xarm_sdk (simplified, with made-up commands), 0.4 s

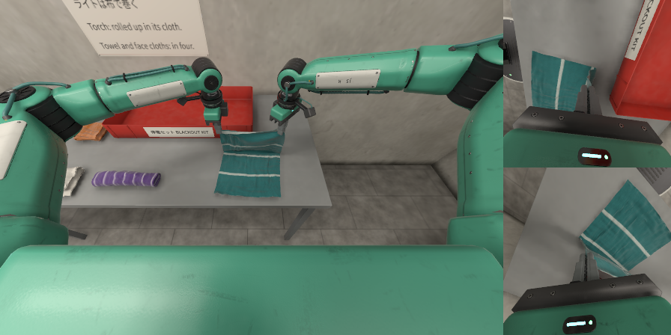R 609 -114 179, 3 0 -100, -72 69 -2, 3. L 614 126 180, 4 0 -100, 100 0 4, 2. Base. Head 0 55. Camera 129 0 626, 57 0 -82, 0 -100 0
right.set_servo_cartesian([609.3, -114.3, 179.1, -179.0, 1.1, -133.6])
right.set_gripper_position(20)
left.set_servo_cartesian([614.5, 125.7, 179.9, 177.6, -0.2, 90.0])
left.set_gripper_position(19)
base.move(0.0, 0.0, 0.0)
head.move(0.0, 55.0)

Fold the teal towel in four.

right.set_servo_cartesian([562.7, -111.7, 141.7, -176.6, 2.7, -128.8])
right.set_gripper_position(29)
left.set_servo_cartesian([570.0, 128.0, 141.7, 174.9, -0.2, 89.1])
left.set_gripper_position(28)
base.move(0.0, -0.1, 0.0)
